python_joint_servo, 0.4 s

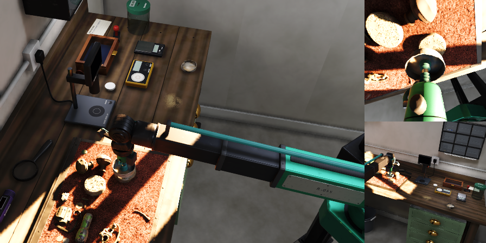R joints 45 96 148 171 0 -96 15, 610 -565 960, 0 0 -100, -87 -49 0, 0. Torso joints 572. Camera 1023 194 2114, -44 -52 -73, -81 58 7
arm.servo_j([0.789, 1.672, 0.148, 0.171, -0.003, -1.673, 0.267])
arm.gripper.move(0.000)
torso.move(0.572)

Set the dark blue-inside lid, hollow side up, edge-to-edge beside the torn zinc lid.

arm.servo_j([0.879, 1.672, 0.148, 0.170, -0.003, -1.672, 0.176])
